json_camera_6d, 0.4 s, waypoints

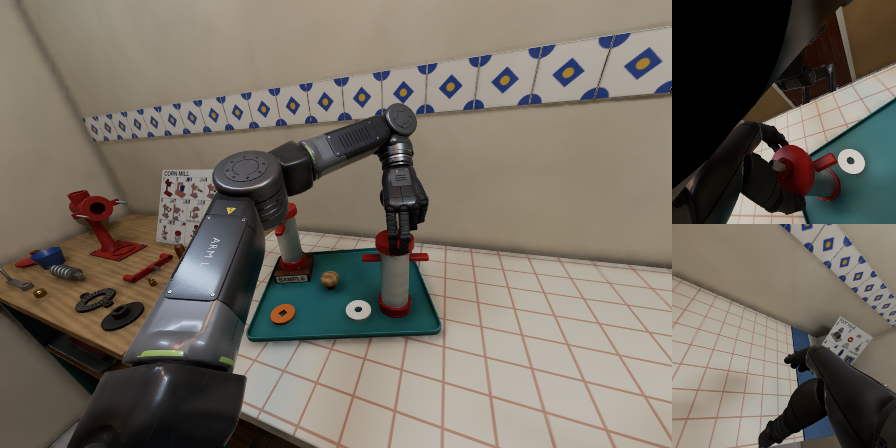R 497 68 106, 11 89 45, 72 -38 58, 96, tips 15 -12 123, 21 106 124, 4 106 125, -13 107 122, -28 104 102. L 117 29 491, 11 89 45, 5 -46 89, 68, tips 15 -1 125, 24 -84 125, 6 -84 125, -10 -43 56, -22 -42 51. Head 47 21. Camera 1303, -11 -88 -45
{"right": {"position": [0.497, 0.068, 0.106], "rotation": [-0.688, -0.261, 0.677, 0.717, -0.383, 0.582], "gripper": 0.096, "thumb": [0.015, -0.012, 0.123], "index": [0.021, 0.106, 0.124], "middle": [0.004, 0.106, 0.125], "ring": [-0.013, 0.107, 0.122], "little": [-0.028, 0.104, 0.102]}, "left": {"position": [0.117, 0.029, 0.491], "rotation": [-0.993, 0.078, 0.091, 0.045, -0.456, 0.889], "gripper": 0.068, "thumb": [0.015, -0.001, 0.125], "index": [0.024, -0.084, 0.125], "middle": [0.006, -0.084, 0.125], "ring": [-0.010, -0.043, 0.056], "little": [-0.022, -0.042, 0.051]}, "head": [0.813, 0.369]}

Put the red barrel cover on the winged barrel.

{"right": {"position": [0.497, 0.068, 0.106], "rotation": [-0.688, -0.261, 0.677, 0.718, -0.383, 0.582], "gripper": 0.096, "thumb": [0.015, -0.012, 0.123], "index": [0.021, 0.106, 0.124], "middle": [0.004, 0.106, 0.125], "ring": [-0.013, 0.107, 0.122], "little": [-0.028, 0.104, 0.102]}, "left": {"position": [0.116, 0.029, 0.493], "rotation": [-0.993, 0.081, 0.081, 0.034, -0.464, 0.885], "gripper": 0.074, "thumb": [0.015, 0.003, 0.125], "index": [0.024, -0.086, 0.125], "middle": [0.006, -0.088, 0.125], "ring": [-0.010, -0.043, 0.056], "little": [-0.022, -0.042, 0.051]}, "head": [0.813, 0.369]}
